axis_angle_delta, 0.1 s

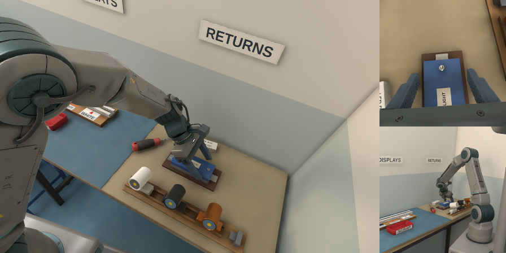R 436 -345 870, -11 -62 -78, -98 18 -1, 72. Camera 65 -336 1433, 67 10 -73, 27 -96 12

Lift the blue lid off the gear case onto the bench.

position: 0.0 0.0 -0.4; rotation: 0.13 -0.85 0.51 0.1
